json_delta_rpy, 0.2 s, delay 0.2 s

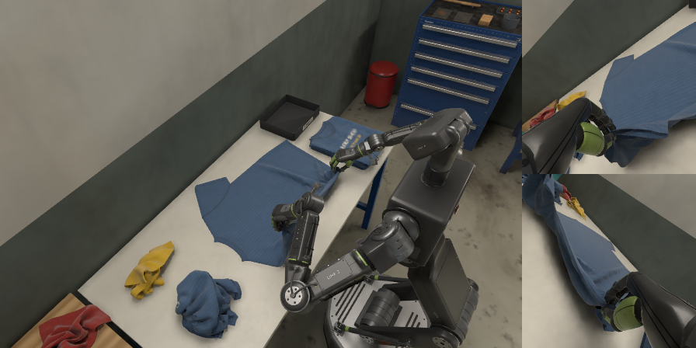R 430 -245 58, 22 17 -96, 79 55 28, 3, tips 16 41 122, 21 58 124, 4 60 125, -12 56 122, -28 58 109. L 415 216 177, 0 0 -100, -98 -18 0, 0, tips 15 -42 123, 21 -55 125, 4 -54 125, -12 -51 122, -28 -53 110. Base. Camera -40 863 1294, 45 -52 -73, -80 -60 -6

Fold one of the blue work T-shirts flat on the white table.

{"right": {"position": {"x": 2.8, "y": -1.8, "z": 13.2}, "rotation": {"roll": -0.8, "pitch": 1.4, "yaw": -2.2}, "grip": 0.00}, "left": {"position": {"x": 13.2, "y": -0.2, "z": 14.6}}}
